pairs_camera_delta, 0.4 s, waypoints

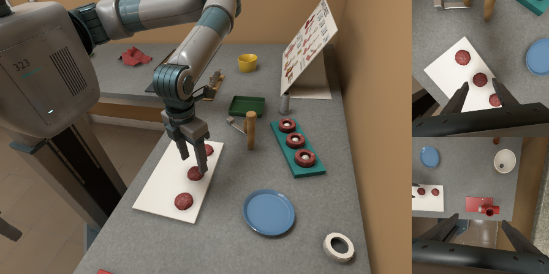R -266 159 231, 12 73 68, -39 66 -64, 128. L -35 72 661, 13 73 67, 68 43 -59, 70. Base. Camera 1420, -12 -73 -67

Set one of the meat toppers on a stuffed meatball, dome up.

R: position x=+0 y=+0 z=+0 rotation rx=-0.1 ry=+0.0 rz=+0.0 | L: position x=+1 y=+30 z=+28 rotation rx=+0.1 ry=-0.3 rz=+0.1 | base forward=+0 left=+0 turn_left=+0.0
